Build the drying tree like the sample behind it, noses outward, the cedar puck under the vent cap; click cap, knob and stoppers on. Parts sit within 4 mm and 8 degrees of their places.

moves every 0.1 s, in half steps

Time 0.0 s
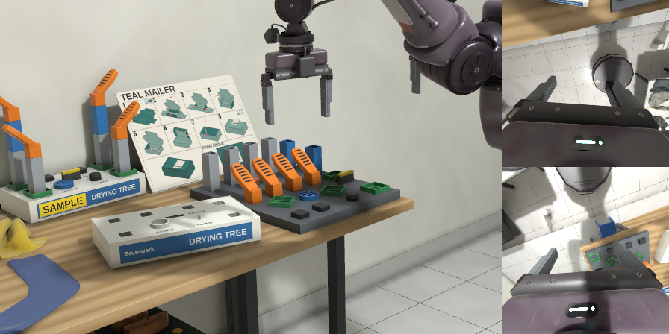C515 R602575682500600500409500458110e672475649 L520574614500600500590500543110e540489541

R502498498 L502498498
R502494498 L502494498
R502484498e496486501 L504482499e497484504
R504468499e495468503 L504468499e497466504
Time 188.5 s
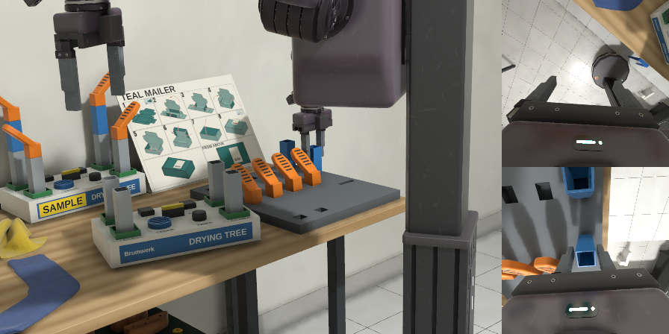C515 R536635767500600500574500567043e574518721 L443546527500600500534500594110e508462489

R502512498
hold
hold
R503496496500500502460
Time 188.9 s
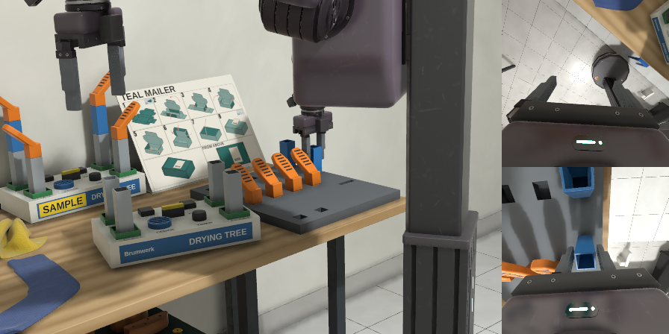C515 R536636767500600500574500567043e573519721 L443546527500600500534500594110e509462489

R500498498500500500460
R500498498500500500460
hold
R502498498500500500468
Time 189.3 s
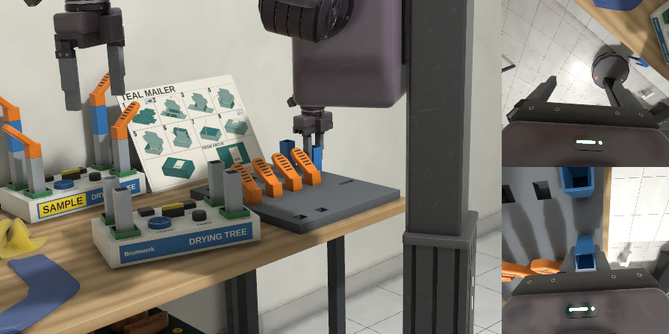C515 R536636767500600500574500567031e573519721 L443546527500600500534500594110e508462489

hold
R500492498
R500472498
R500446498
R503420496
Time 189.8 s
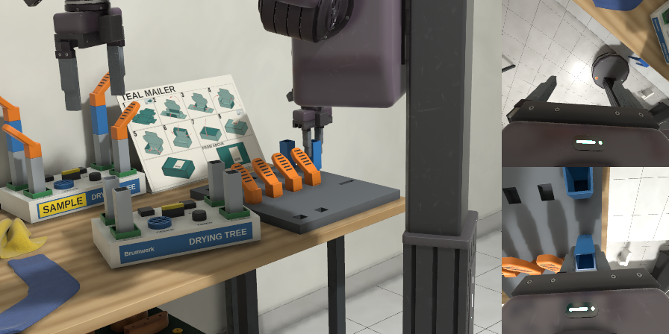C515 R536630767500600500574500567031e577518720 L443546527500600500534500594110e508462489

R498402498
R475410506
R445426512500502500500
R418448516
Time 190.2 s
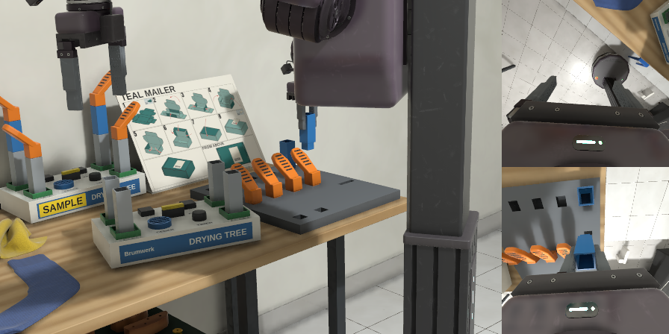C515 R530611769499600500575501567031e579517719 L444546526500600500534500594110e508462489

R404466515500504498500
R399476506
R397480494502504500500
R403480476502504500500
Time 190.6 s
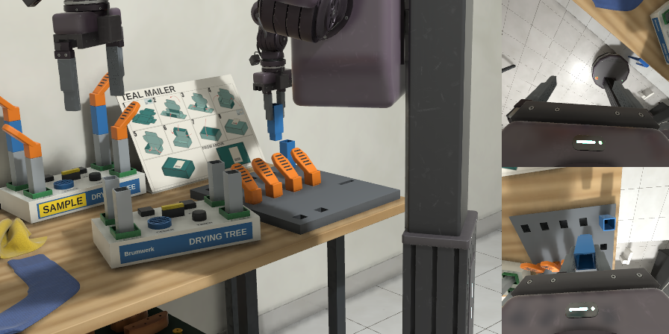C515 R507605771500600500576500564031e560514722 L443546527500600500534500594110e508462489

R409482461500504500500
R417482444500506502500
R423482429500506502500
R433482419500506500500e474488497
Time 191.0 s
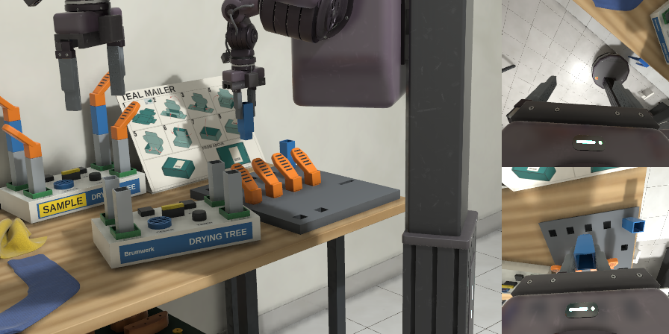C515 R488602759500600500579500561031e549513722 L443546527500600500534500594110e509462489

R445482413500506500500e476486496
R451482408500506500500e478484496
R454482404500506500500e473480493
R456484405500506500500e471480493
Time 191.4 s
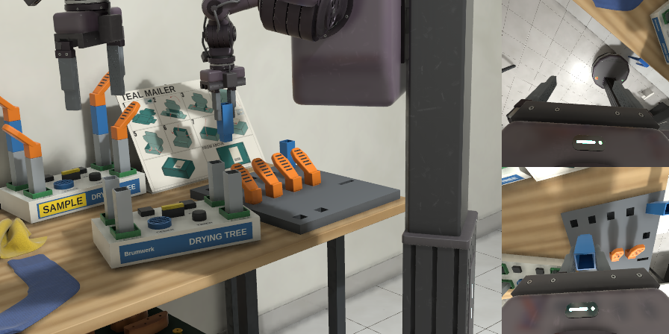C515 R476598740500600501582500558031e545509721 L443546527500600500534500594110e509462489

R460484405498506500500e469486492
R460482403498506502500e461480489
R460484405500506500500e452474483
R456484405500506500500e445480480
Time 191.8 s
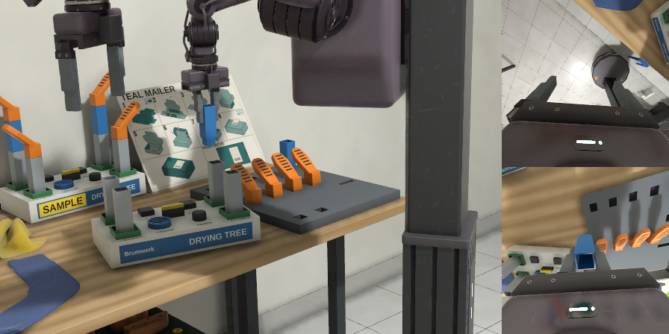C515 R466595719500600501584500554031e537504719 L443546527500600500534500594110e509462489

R454484406498506500500e439480475
R451484408498506500500e438476471
R449482412500506500500e435482466
R445482413500506500500e432492461
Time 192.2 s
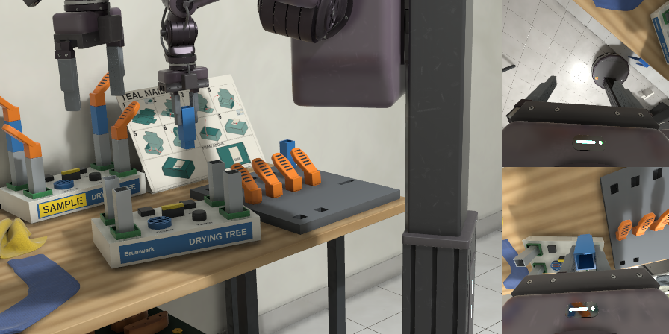C515 R455592698500600500587500550031e524500713 L443546526500600500534500594110e509462489

R442484414500506500500e428486450
R440484418500506502500e427480442
R435482421500506502500e428486436
R433482423500504500500
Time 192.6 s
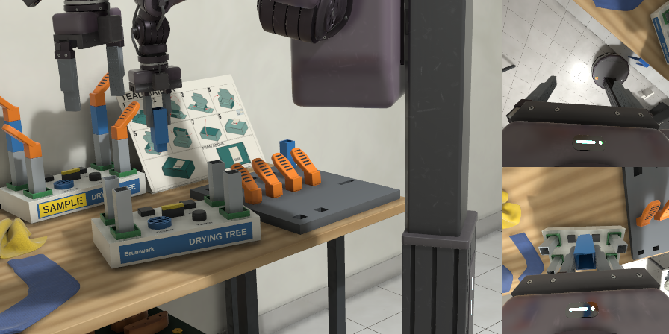C515 R440588680500600500589500545031e508497701 L443546526500600500534500594110e509462489

R432484425500504500500e431496421
R430482428500506502500e435492411
R431482433500506502500e440500406
R443490443e450510414
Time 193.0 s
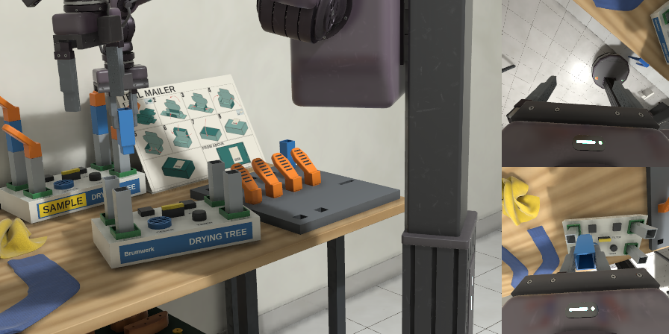C515 R424585663501600500591499542031e494496682 L443546526500600500534500594110e509462489

R457502458500502502500
R474510477
R492512490
R500506498
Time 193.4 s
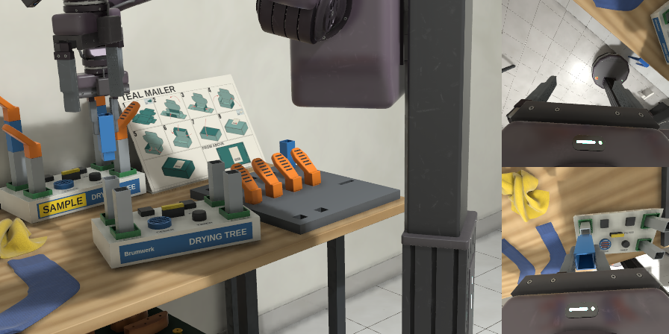C515 R417586657500600500591500541031e489499672 L443546526500600500534500594110e509462489

R504502501
hold
hold
hold
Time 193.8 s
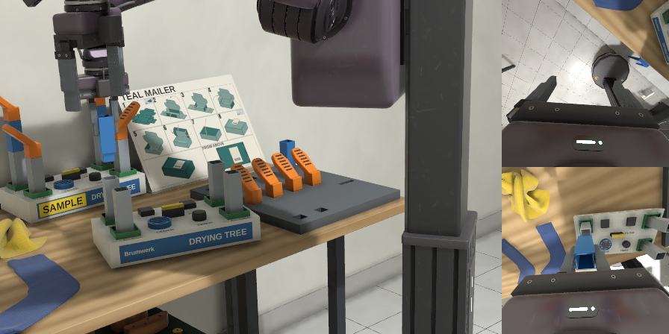C515 R417587657500600500591500541031e489499672 L443546526500600500534500594110e509462489

hold
R505500505
R507500507500502500500
hold
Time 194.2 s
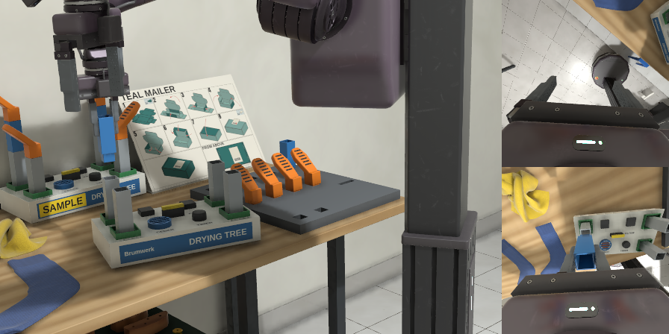C515 R417587657500600500591500540031e489499672 L443546526500600500534500594110e509462489

hold
hold
hold
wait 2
R504524501
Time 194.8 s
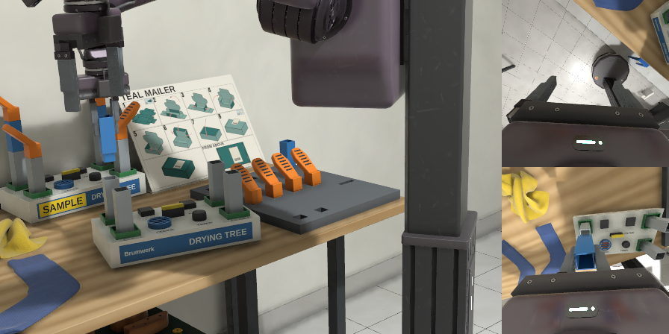C515 R417587657500600500592500540031e489499672 L443546526500600500534500594110e509462489

R504548501
R504544499
R504526501500500500500
R504516503
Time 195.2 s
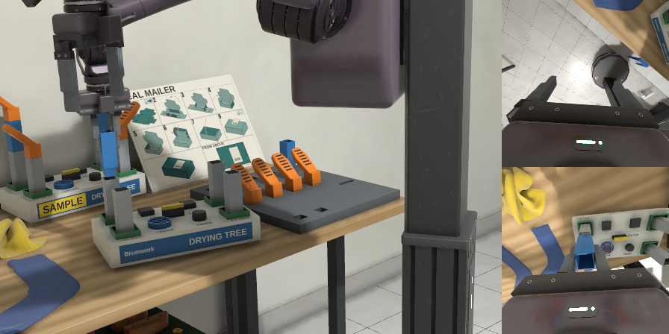C515 R417596657500600500592500540031e488504672 L443546526500600500534500594110e509462489

R506514503
R506516501
R506520501
R504520501
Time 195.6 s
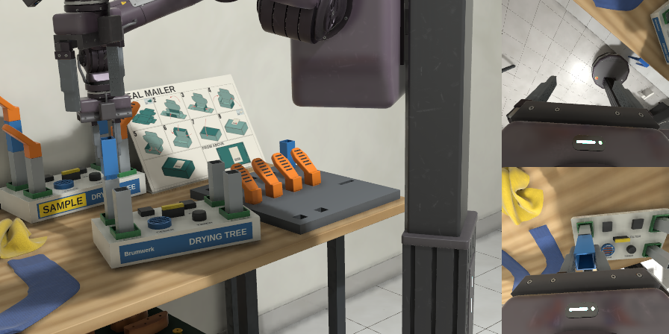C515 R417600657500600500592500540031e488506672 L443546526500600500534500594110e509462489

R504518501
hold
hold
R504504501500500500510
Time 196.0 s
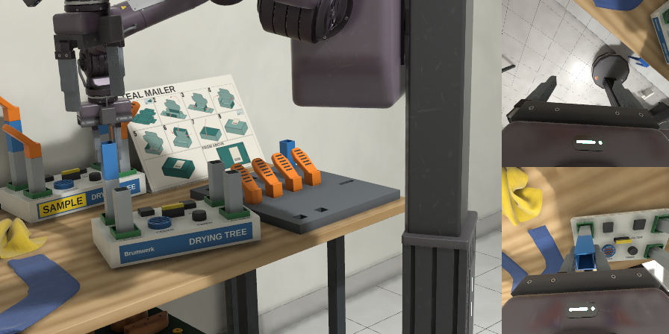C515 R417602657500600500592500540031e487508671 L443546526500600500534500594110e509462489

R504504501500500500509
hold
hold
hold
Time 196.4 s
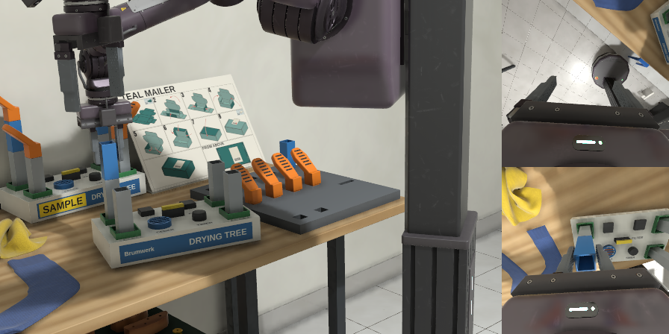C515 R417603657500600500592500540040e487508671 L443546526500600500534500594110e509462489

hold
R506484501
R506460503
R505432505
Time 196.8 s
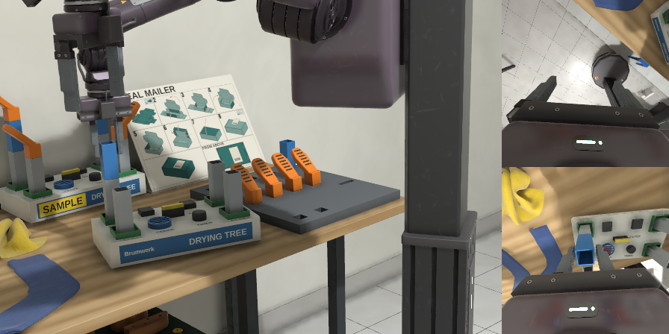C515 R417597657500600500592500540040e488506672 L443546526500600500534500594110e509462489

R509410508500498500500
R524410525
R546432551500496500500
R560458574498496500503
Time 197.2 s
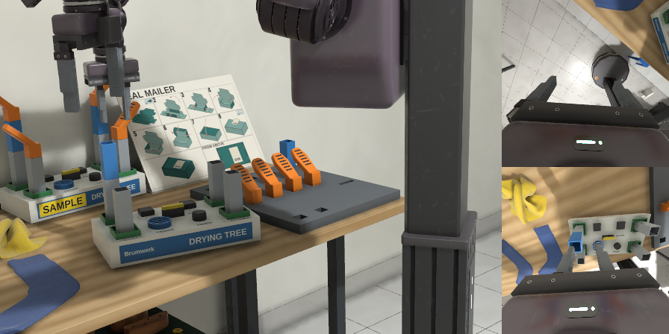C515 R424580665500600500591500542040e494495680 L443546526500600500534500594110e509462489

R566482585498496500500e552476572
R568500585500494500500e553484566
R568512583500494498500
R567516581500496498500
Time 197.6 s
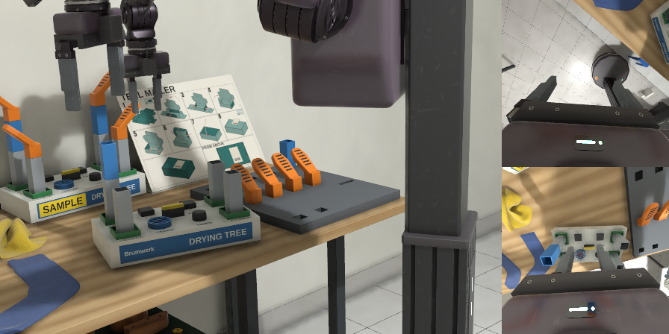C515 R438581684500600500589500546043e507491697 L443546526500600500534500594110e509462489

R565520581500496500500
R567522581500494500500
R566522583500494500500
R566522583500494500500e556506537
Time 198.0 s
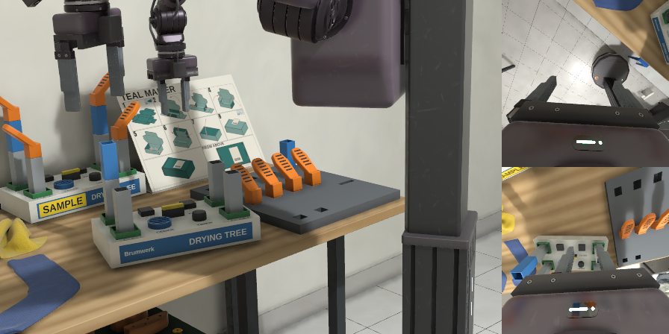C515 R452586702500600500587500550043e521493709 L443546526500600500534500594110e509462489

R566522583500494500500
R565522581500494500500
R565524581500496500500
R565522581500496500500e554530526
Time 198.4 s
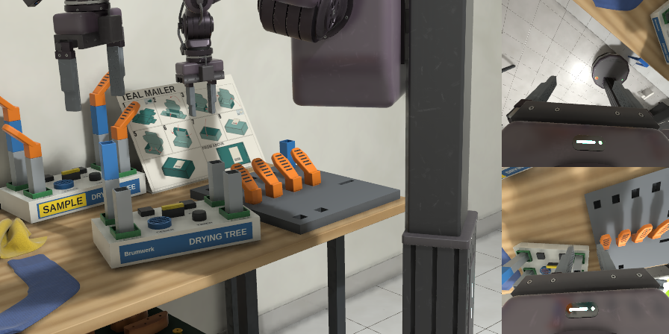C515 R467591720500600499585501553043e535496716 L443546526500600500534500594110e509462489

R565522581502494500500e553528522
R567522581502494500500e548520515
R565522581500494500500e542530514
R565522581500494500500
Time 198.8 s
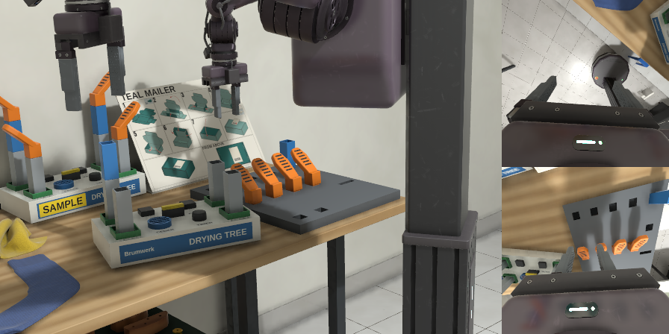C515 R481596739500600499582501557043e548502721 L443546526500600500534500594110e509462489

R565522581502494500500
R563522580e530524505
R565522581500496500500e522524504
R565522579500494500500e518522503
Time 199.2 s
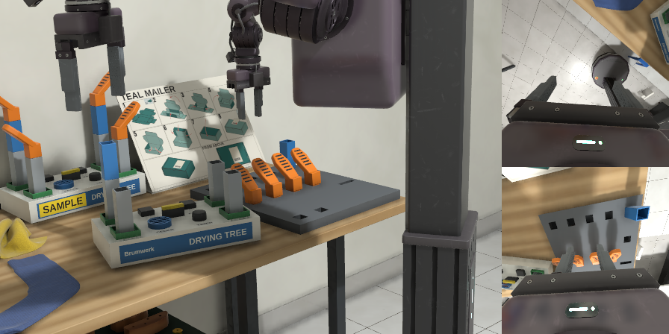C515 R495602757499600499580501560043e556508722 L443546527500600500534500594110e509462489

R563520578502494500500e508516501
R565524579502494500500e498520502
R563526578e486522499
R562534576500496500500e470528499
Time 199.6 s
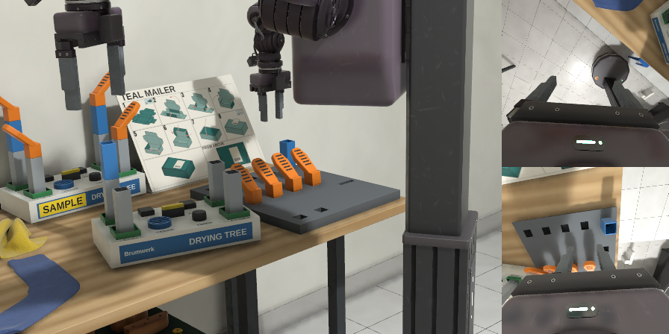C515 R509608775499600499578501563043e556512722 L443546527500600500534500594110e508462489

R556542573500494500500e452538497
R549548557
R532548538502498500500
R517542519502498500500
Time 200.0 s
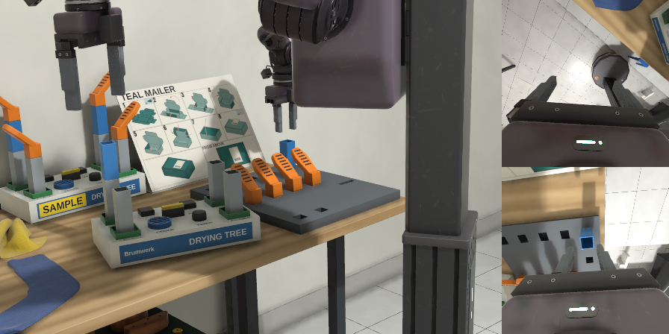C515 R518619787499600499576501566043e547521721 L443546527500600500534500594110e509463489

R509528506
R504514499
R502504498502500500500
hold
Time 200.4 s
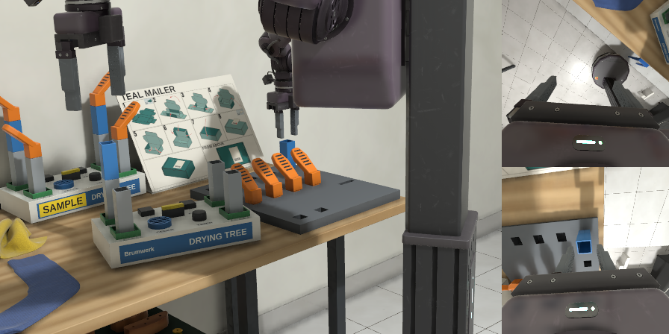C515 R519622787499600500575501566043e544524721 L443546527500600500534500594110e509463489

hold
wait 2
R501496494
R499494492
hold
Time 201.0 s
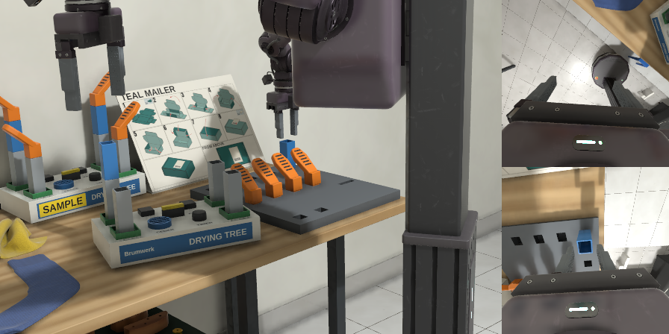C515 R518622787499600500575501566043e545524721 L443546527500600500534500594110e509463489

hold
hold
hold
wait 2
R501512496
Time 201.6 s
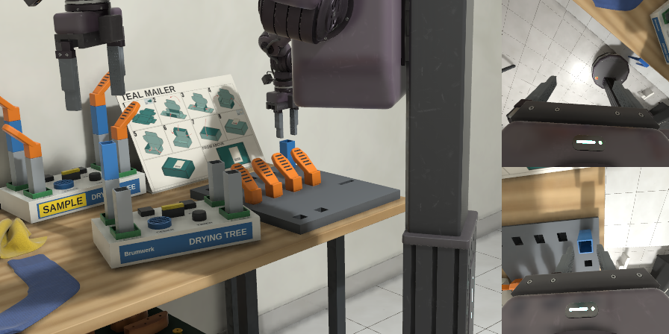C515 R518623787499600500575501566043e545524721 L443546527500600500534500594110e509463489

R501528494
R503542494
R500550498
R500544498
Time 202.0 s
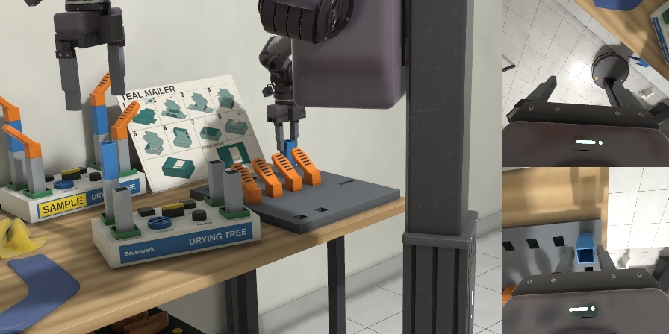C515 R518633787500600500575501566043e541531719 L443546527500600500534500594110e509463489

R501528496
R503510496
R503500496
hold
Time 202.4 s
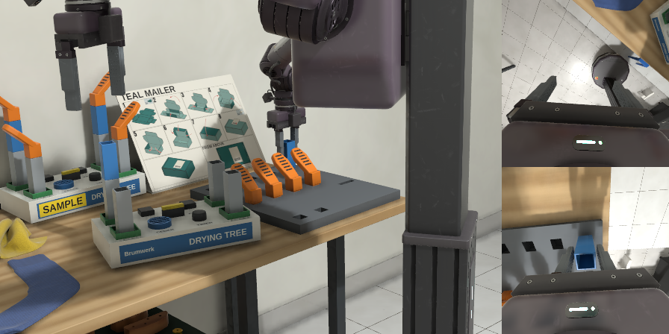C515 R518636787499600500575501566043e539535717 L443546527500600500534500594110e509463489

R501498496500500500460
R501498496500500500460
R501498496500500500460
R502496498502500500461
